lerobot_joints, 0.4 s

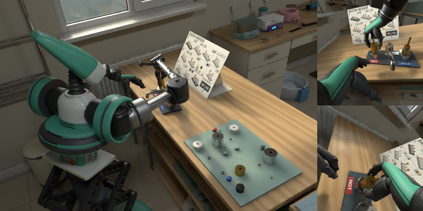R joints 106 30 -92 82 73 -58 35, 653 -43 89, -1 0 -100, 92 40 -1, 43, tips 15 18 124, 23 75 125, 6 76 125, -10 40 64, -22 40 56. L joints 46 36 -31 118 51 -73 43, 529 54 73, -6 -46 -89, -97 23 -5, 96, tips 15 12 123, 21 -106 124, 4 -106 125, -13 -107 122, -28 -104 102. Torso joints 167. Base. Camera -527 -834 927, 67 47 -58, 51 -85 -10
{"right_j1.pos": 105.7, "right_j2.pos": 29.7, "right_j3.pos": -92.4, "right_j4.pos": 82.2, "right_j5.pos": 73.1, "right_j6.pos": -58.0, "right_j7.pos": 34.8, "right_grip.pos": 45, "right_thumb_x.pos": 14.7, "right_thumb_y.pos": 17.8, "right_thumb_z.pos": 124.4, "right_index_x.pos": 23.5, "right_index_y.pos": 75.4, "right_index_z.pos": 125.3, "right_middle_x.pos": 6.4, "right_middle_y.pos": 76.1, "right_middle_z.pos": 125.5, "right_ring_x.pos": -9.8, "right_ring_y.pos": 39.9, "right_ring_z.pos": 63.8, "right_little_x.pos": -22.0, "right_little_y.pos": 39.6, "right_little_z.pos": 56.3, "left_j1.pos": 45.6, "left_j2.pos": 35.8, "left_j3.pos": -30.8, "left_j4.pos": 117.6, "left_j5.pos": 50.5, "left_j6.pos": -73.0, "left_j7.pos": 42.6, "left_grip.pos": 100, "left_thumb_x.pos": 15.1, "left_thumb_y.pos": 12.0, "left_thumb_z.pos": 123.1, "left_index_x.pos": 21.1, "left_index_y.pos": -105.7, "left_index_z.pos": 124.2, "left_middle_x.pos": 4.0, "left_middle_y.pos": -106.2, "left_middle_z.pos": 125.3, "left_ring_x.pos": -12.5, "left_ring_y.pos": -106.9, "left_ring_z.pos": 121.6, "left_little_x.pos": -28.1, "left_little_y.pos": -104.4, "left_little_z.pos": 102.2, "t1.pos": 167.2, "forward.pos": 0.0, "left.pos": 0.0, "turn_left.pos": 0.0}

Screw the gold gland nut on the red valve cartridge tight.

{"right_j1.pos": 97.9, "right_j2.pos": 24.7, "right_j3.pos": -79.2, "right_j4.pos": 61.7, "right_j5.pos": 102.9, "right_j6.pos": -64.7, "right_j7.pos": -35.5, "right_grip.pos": 37, "right_thumb_x.pos": 14.7, "right_thumb_y.pos": 22.3, "right_thumb_z.pos": 124.4, "right_index_x.pos": 23.4, "right_index_y.pos": 70.9, "right_index_z.pos": 125.3, "right_middle_x.pos": 6.4, "right_middle_y.pos": 71.6, "right_middle_z.pos": 125.5, "right_ring_x.pos": -9.8, "right_ring_y.pos": 39.8, "right_ring_z.pos": 65.3, "right_little_x.pos": -20.8, "right_little_y.pos": 38.6, "right_little_z.pos": 60.0, "left_j1.pos": 45.6, "left_j2.pos": 35.8, "left_j3.pos": -30.7, "left_j4.pos": 117.5, "left_j5.pos": 50.6, "left_j6.pos": -73.0, "left_j7.pos": 42.5, "left_grip.pos": 100, "left_thumb_x.pos": 15.1, "left_thumb_y.pos": 12.0, "left_thumb_z.pos": 123.1, "left_index_x.pos": 21.1, "left_index_y.pos": -105.7, "left_index_z.pos": 124.2, "left_middle_x.pos": 4.0, "left_middle_y.pos": -106.2, "left_middle_z.pos": 125.3, "left_ring_x.pos": -12.5, "left_ring_y.pos": -106.9, "left_ring_z.pos": 121.6, "left_little_x.pos": -28.1, "left_little_y.pos": -104.4, "left_little_z.pos": 102.2, "t1.pos": 167.3, "forward.pos": 0.0, "left.pos": 0.0, "turn_left.pos": 0.0}
